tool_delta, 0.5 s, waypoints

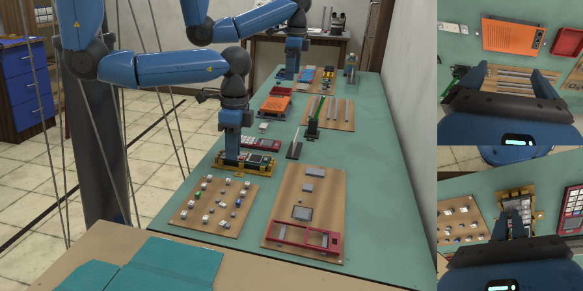R 43 405 828, 1 100 -1, 31 0 95, 13. L 255 303 1244, 0 100 0, 36 0 93, 94. Base. Camera 440, 1 42 91, 100 -2 0

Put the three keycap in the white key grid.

R500500500499502500515 L498500500500500500500 B500500500
